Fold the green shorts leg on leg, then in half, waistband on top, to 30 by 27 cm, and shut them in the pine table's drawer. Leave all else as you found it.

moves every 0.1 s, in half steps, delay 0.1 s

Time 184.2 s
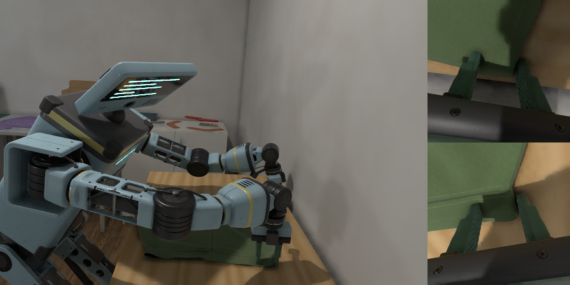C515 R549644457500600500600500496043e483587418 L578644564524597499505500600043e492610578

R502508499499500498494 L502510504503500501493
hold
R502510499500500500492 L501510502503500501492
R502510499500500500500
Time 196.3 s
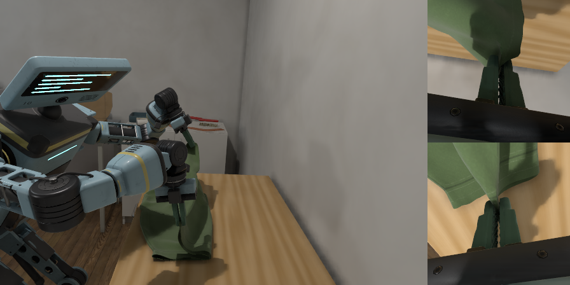C515 R483617460517599501598483496005e424576402 L485589564553585498505499600003e430594616

hold
hold
hold
hold
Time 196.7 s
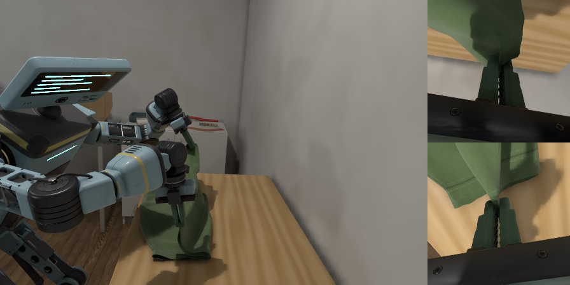C515 R484618460517599501599483496005e424576402 L486589564553585498505499600003e429594616

hold
hold
hold
hold
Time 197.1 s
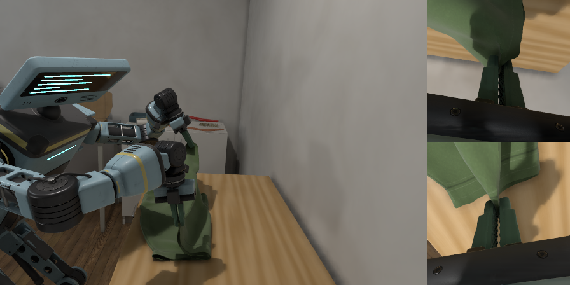C515 R483618460517599501599483496005e424576402 L485589564553585498506499600003e429594616

hold
hold
hold
hold
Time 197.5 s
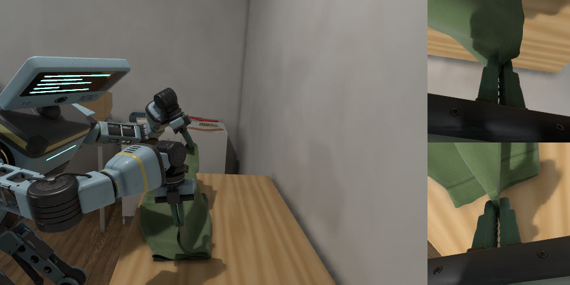C515 R483618460517599501599483496005e424576402 L485589564553585498506499600003e429594616

hold
hold
hold
hold
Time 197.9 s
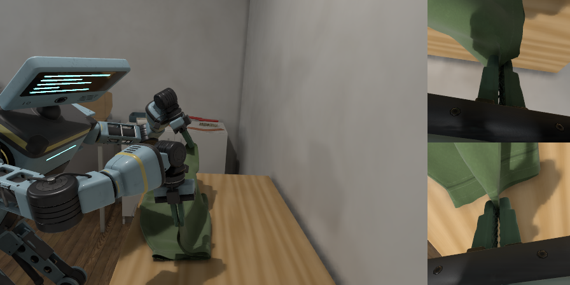C515 R483618460517599501599483496005e424576402 L485589564553585498506499600003e429594616

hold
hold
hold
hold
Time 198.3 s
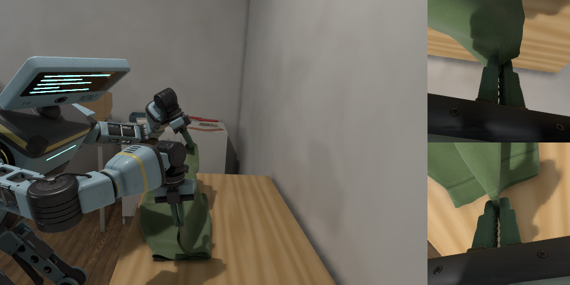C515 R483618460517599501599483496005e424576402 L485589564553585498506499600003e429594616

hold
hold
L500500500
R500502500e500496500 L500502500e496498502
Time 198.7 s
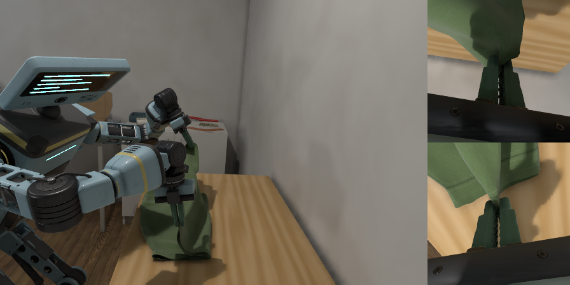C515 R483618460517599501599483496005e424576402 L485589564553585498505499600003e429594616

Re498494501 Le493494504
Re498490501 Le489490505
Re496488500 Le488488506
R500502500e496484500 Le486486507
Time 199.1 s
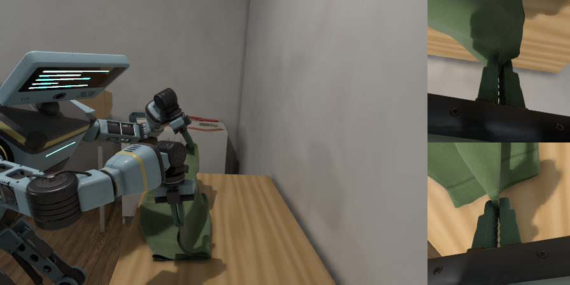C515 R483618460517599501599483496005e424575402 L485589564553585498506499600003e428593616

Re496482500 L500502500e484484508
R500502500e494480501 Le482482509
Re495480503 Le482478509
Re495478503 Le482478509
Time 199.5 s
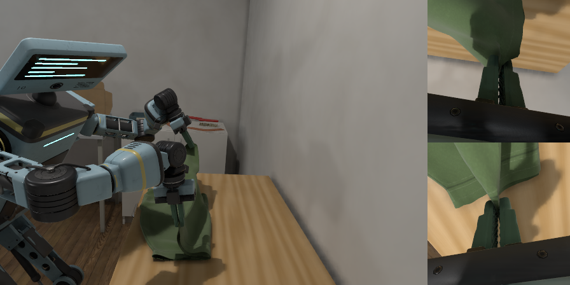C515 R483618460517599501599483496005e422571402 L485589564553585497506499600003e425589618

Re493480504 L501502502e481478507
R499502498e493476504 Le480476508
Re491474505 Le480474508
Re492476506 Le479472506
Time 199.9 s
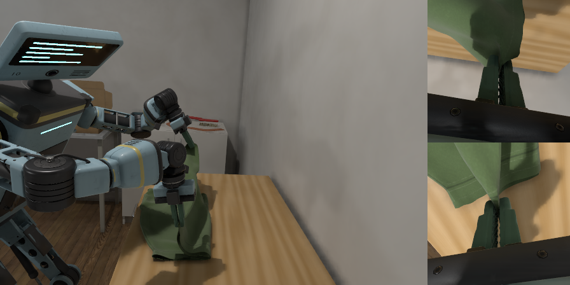C515 R483618460517599501599483496005e421566403 L485589564553585497506500600003e421584620

R500498500e491474509 Le479470506
Re493476508 L498498501e482474505
Re493480508 Le486478503
R498498501e494484505 Le487482502
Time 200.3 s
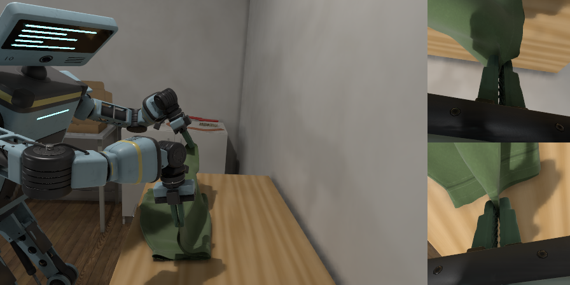C515 R483618460517599501599484496005e419560405 L485589564553585497506500600003e416578621

Re496486505 L501496502
R499498498
L500498500
hold
